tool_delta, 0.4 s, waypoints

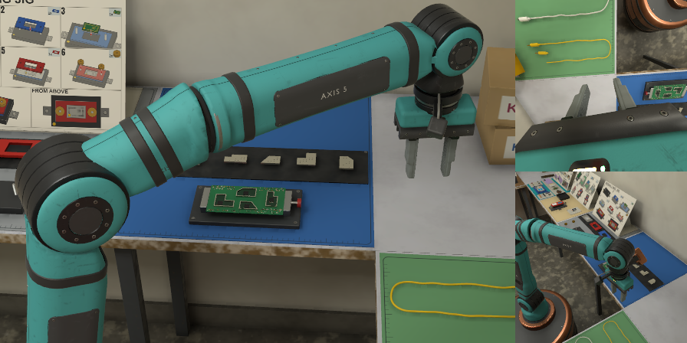R 246 805 1046, 0 100 0, -100 0 -6, 44. Camera 1056, -1 61 79, 100 2 0

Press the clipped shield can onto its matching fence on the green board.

R337533575500499508500
